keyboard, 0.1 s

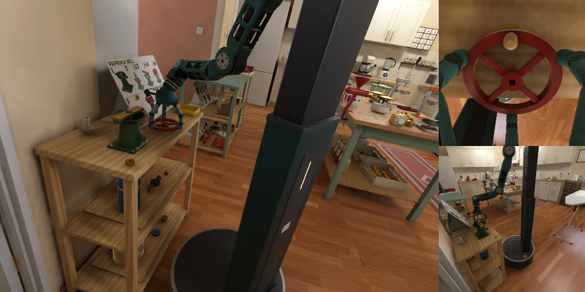R -182 397 977, 0 100 0, 68 0 73, 122, tips 0 -69 154, 61 35 153, -60 35 153. Base. Camera 438, 7 43 90, 99 -15 0

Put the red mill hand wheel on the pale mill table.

> f6 x15
